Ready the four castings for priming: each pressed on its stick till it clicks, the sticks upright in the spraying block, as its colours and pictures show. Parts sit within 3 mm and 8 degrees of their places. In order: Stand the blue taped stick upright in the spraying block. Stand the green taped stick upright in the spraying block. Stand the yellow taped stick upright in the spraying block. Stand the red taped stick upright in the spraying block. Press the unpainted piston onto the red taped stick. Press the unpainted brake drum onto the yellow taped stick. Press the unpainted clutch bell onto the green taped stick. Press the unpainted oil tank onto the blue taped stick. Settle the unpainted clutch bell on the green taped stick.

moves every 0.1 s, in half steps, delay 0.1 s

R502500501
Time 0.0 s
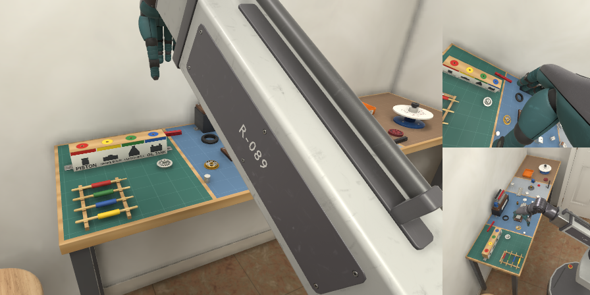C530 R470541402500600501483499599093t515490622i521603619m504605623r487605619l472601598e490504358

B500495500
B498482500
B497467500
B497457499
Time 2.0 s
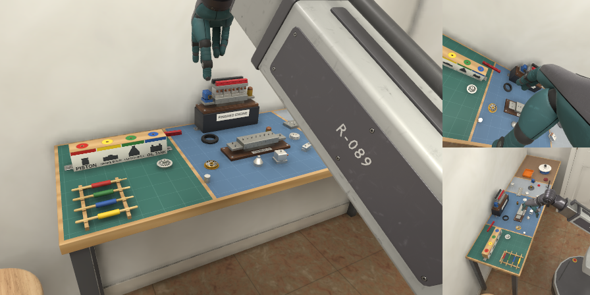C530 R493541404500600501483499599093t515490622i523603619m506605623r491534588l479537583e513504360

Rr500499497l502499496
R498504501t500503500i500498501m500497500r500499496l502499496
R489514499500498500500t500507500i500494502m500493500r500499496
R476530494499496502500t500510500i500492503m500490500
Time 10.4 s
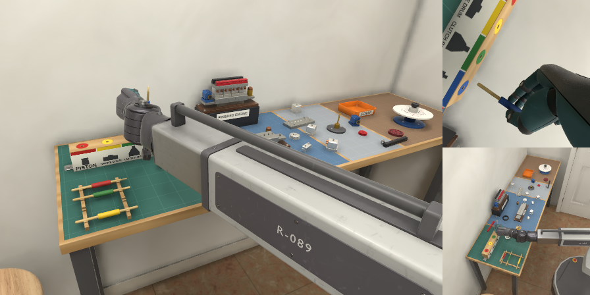C530 R454581449532516593405498533008t515536622i523560622m506559623r492528564l483531556e481569376

R511520532509496493500
R507514519
hold
R502500501
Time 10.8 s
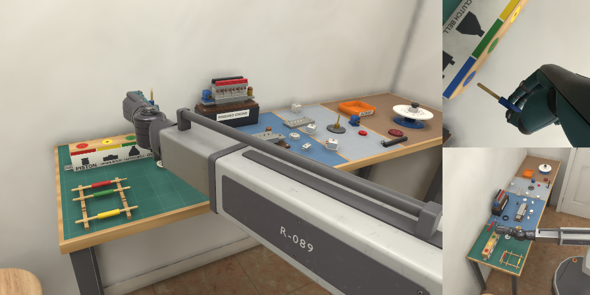C530 R455584454531511595405500531008t515536622i523560622m506559623r492528564l483531556e482573379

hold
R501502502499500498500
R498508499498500494500
R497514497500500492500
R499514498
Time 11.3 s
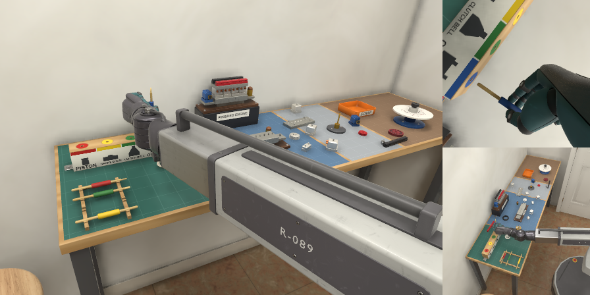C530 R455585453531511595405503531008t515536622i523560622m506559623r492528564l483531556e482573379

R500512500
R500510500
R502508501
R502504501
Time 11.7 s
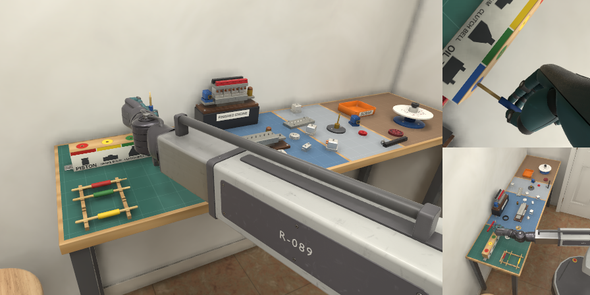C530 R454588453531510595405504531008t515536622i523560622m506559623r492528564l483531556e481576379

hold
hold
hold
R502508501
R502516501
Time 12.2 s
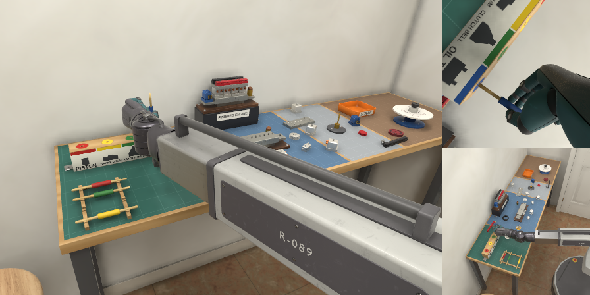C530 R454588453531510595405504531008t515536622i523560622m506559623r492528564l483531556e482576379

R501520502
R501522502
R502516501
R502510501
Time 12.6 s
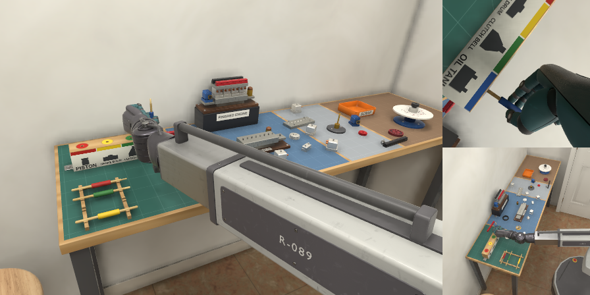C530 R454593453531510595405504531008t515536622i523560622m506559623r492528564l483531556e481580379

hold
hold
hold
Rt501506498i501500500m500498499r500501499l501500502
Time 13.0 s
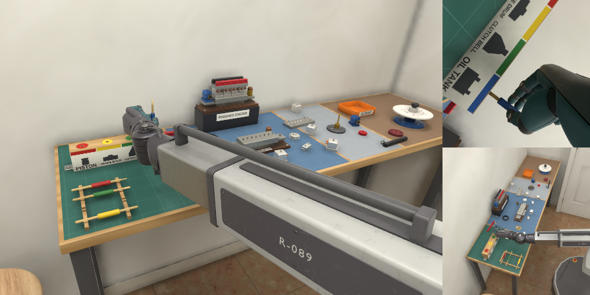C530 R454594453531510595405504531005t514537621i523558622m506557623r492528564l483531556e481581379

hold
Rt501503499r500501500
Rt500501500i499500500m500499500r499500500l500500501
Rt500499500m499500500r500499499l500500499
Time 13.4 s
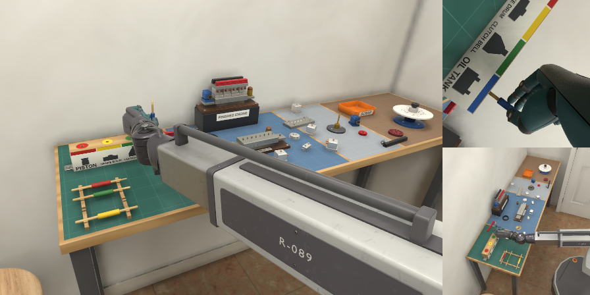C530 R454594453531510595405504531005t515538621i524558622m506557622r492529565l484531557e481581379

Ri499500500m500501500
Rt500499500i500501500
Rt500499500i500502500m500501500
Rt500496500i500504500m500504500r500500501l500500501
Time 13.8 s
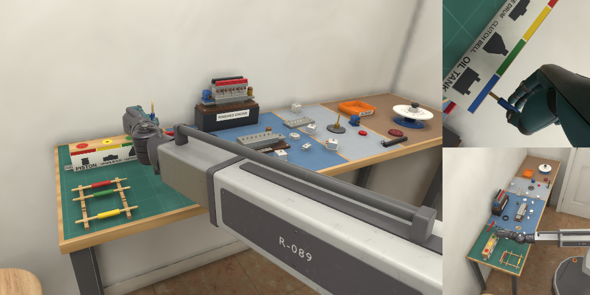C530 R454594453531510595405504531008t514536621i523559622m506558623r492528564l483531556e481581379

Rt500496500i500504500m500505500
Rt500496500i500502500
Ri501502500m500503500r500500503l499501504
R499500498i501502501r499502507l500500505
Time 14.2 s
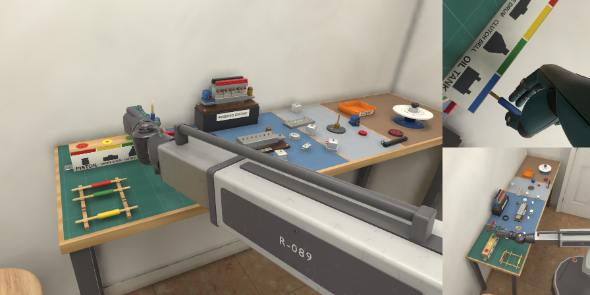C530 R454594453531510595405504531017t514531621i523563622m506564623r492528566l483532557e482581379

R496496485t501499500r499502507l500500507
R491490469498500501500m500501500r499502508l500500510
R487488454493502504500r500501503l500500507
R483490447488506510500r500501503
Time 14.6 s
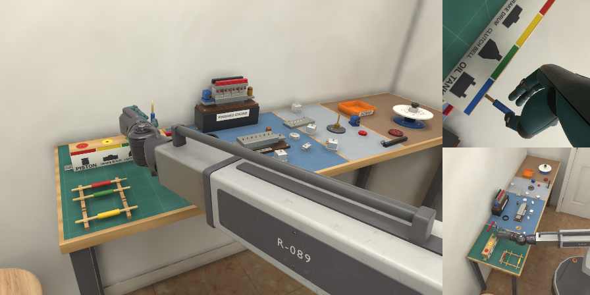C530 R453593448531511594405504531019t515531621i524565623m506565623r491530575l482531566e481580376

R483494455484510517500r500501502l500501502
R488502466479514521500l500501502
R490504472475514522500l500501502
R489502470475514522500l500500502
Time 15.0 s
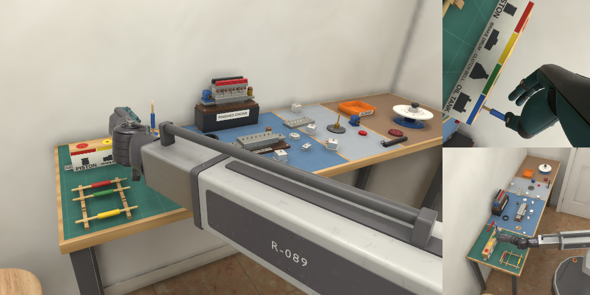C530 R449593438536528589408496539019t515531621i524565623m506565623r492531578l482532569e476575367

R489504470475514522500l500500502
R490504472475514522500
R490504472476514524500
R492504471475514522500
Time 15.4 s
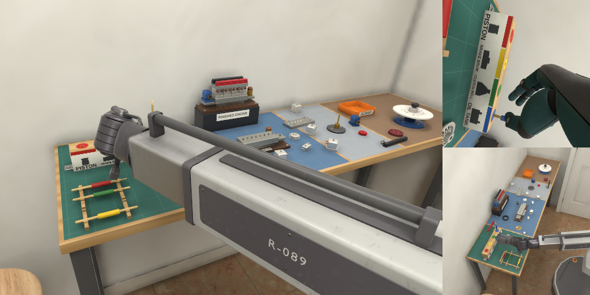C530 R447594431538551577414489549019t515531621i524565623m506565623r492532578l482532570e472568364

R492504471475514522500
R490504472475514522500
R490504474475514522500
R492504473476516524500
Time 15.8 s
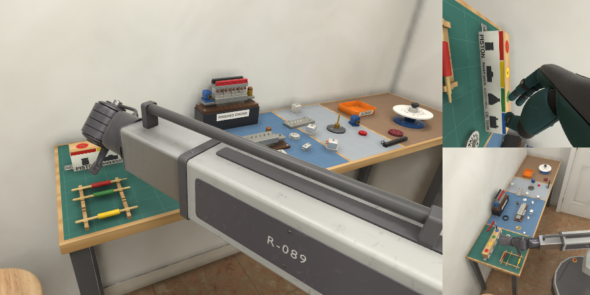C530 R444596423535570562422486561019t515531621i524565623m506565623r492532578l482532570e470563362

R492504473475514522500
R492504473475514522500
R492504473475514522500
R492506473475514522500
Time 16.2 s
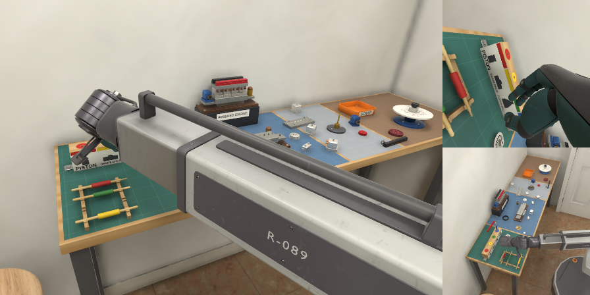C530 R442598416528586543432486572019t515531621i524565623m506565623r492532578l482532570e469558361

R494506473476514524500
R494506473476514524500
R495506474475514522500
R492506473475514522500
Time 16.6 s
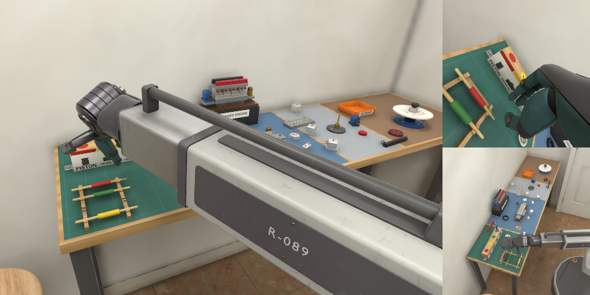C530 R440600409515596524442489581019t515531621i524565623m506565623r492532578l482532570e470556361

R492506473475514522500
R494508473477514521500
R495514474477514521500
R495522476478512519500
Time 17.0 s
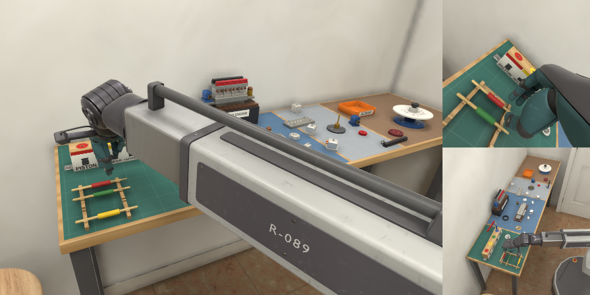C530 R437602401498600503454497589019t515531621i524565623m506565623r492532578l482532570e473555360

R498530486487506512500
R501534496493502506500
R500522500
R501506502
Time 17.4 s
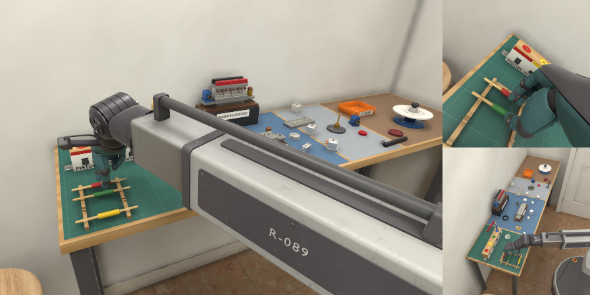C530 R436608398492600496457500590019t515531621i524565623m506565623r492532578l482532570e475559361

hold
hold
R502518501
R502534499
R502532499
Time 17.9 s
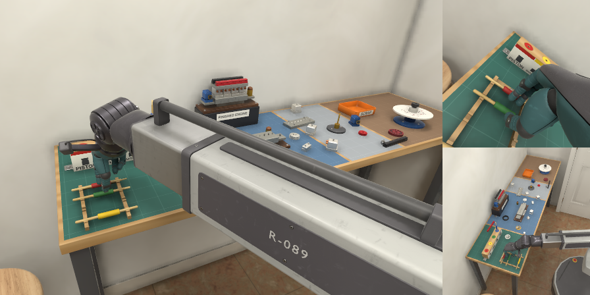C530 R436612398492600496457500590019t515531621i524565623m506565623r492532578l482532570e475563360

R502520501
R502512501
R501508502
R501504502
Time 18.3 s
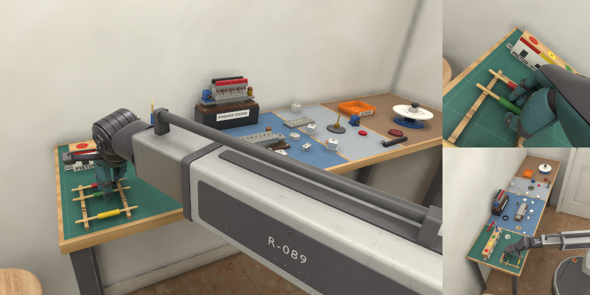C530 R436616398492600496457500590019t515531621i524565623m506565623r492532578l482532570e475565360

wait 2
Ri500499500m500499500
Rt500504500i500496499m500496500
Ri500495499m500496500
Rm500496500
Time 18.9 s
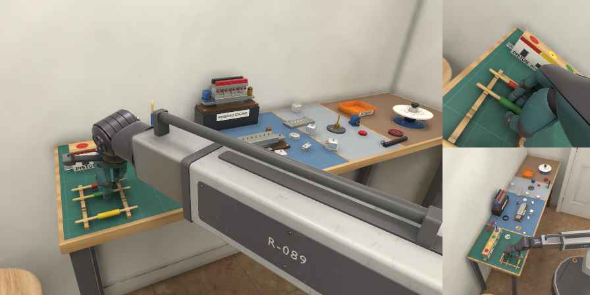C530 R436616398492600496457500590015t515532621i524562622m506563623r492532578l482532570e475566360

Rt500503500i500499500m500496500
Rt500503501i500504501m500496500
Rm500501500
Rt500500499i500502500m500499499
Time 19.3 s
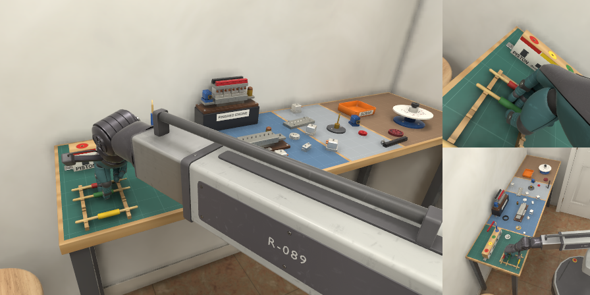C530 R436616398492600496457500590011t515535622i524563623m506560623r492532578l482532570e475566360

Rt500505497i499498499m500496498r500499498l501500499
Rt501507497i499496499m500493498r500499496l502499496
Rm500494498
R501492502r500499496l502499496
